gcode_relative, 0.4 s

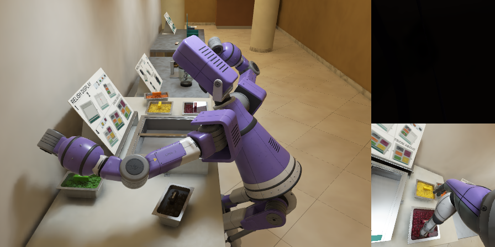R 379 -302 279, 0 0 -100, 100 0 0, 96, tips 15 -12 123, 24 105 124, 6 106 125, -10 40 66. L 542 424 129, -1 -1 -100, -37 93 -1, 28, tips 15 -25 124, 24 -69 125, 6 -69 125, -10 -40 66. Base. Camera -210 1009 817, 39 -78 -49, -90 -44 0

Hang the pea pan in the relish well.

T2 G91 G1 X2.6 Y3.1 Z-2.6 A-0.1 B0.2 C0.5 S28.4
